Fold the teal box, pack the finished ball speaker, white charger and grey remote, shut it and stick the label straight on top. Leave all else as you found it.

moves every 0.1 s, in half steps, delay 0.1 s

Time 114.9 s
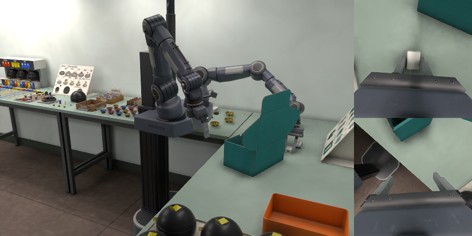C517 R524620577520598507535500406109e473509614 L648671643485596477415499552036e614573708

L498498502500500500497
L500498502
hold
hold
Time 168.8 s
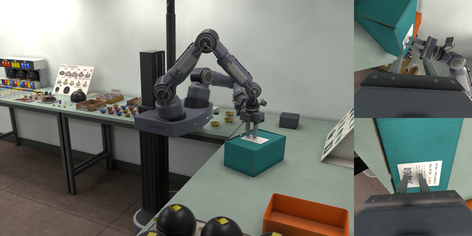C517 R588640613503600498569496428028e532524619 L588624648495521402520405478056e600605783

R498508500498500498500
R498508500496500497500
R498508500495500495500
R498506500
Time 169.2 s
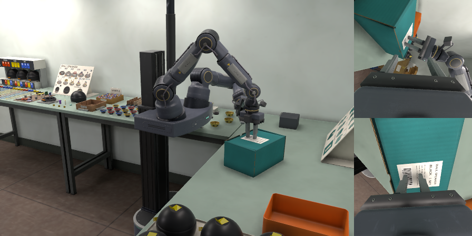C517 R588641613504600496569494428029e532525619 L587623648495521402520404479080e600605783

R496490499
R496468499498500500540
R497430504500500500540
R495404507504500503540
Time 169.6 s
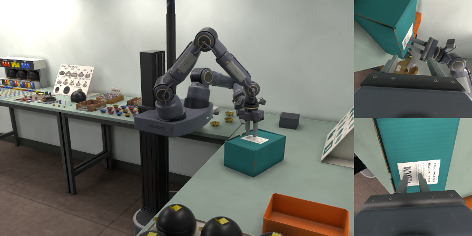C517 R588636613505600495569493428028e531523620 L587624648495521402520404479080e600605783

R494392509507500505540
R494398511507500505540
R494418509505500505534
R495444505503500505500
